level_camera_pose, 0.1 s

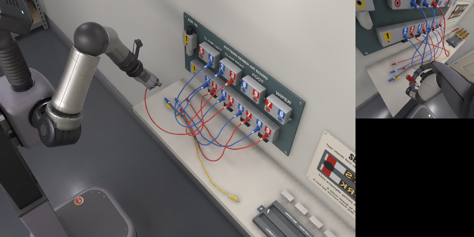R -139 1082 1064, -1 86 50, 80 31 -51, 1, tips 15 29 90, 17 47 91, 5 38 53, -9 36 47. Base. Camera 1269, -3 77 63, 100 4 0
R465771516499586550580531449001t500500500i500500500m500500500r500500500 B500500500

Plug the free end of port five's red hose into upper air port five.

R468766515504588548567533433000t502509495i500490494
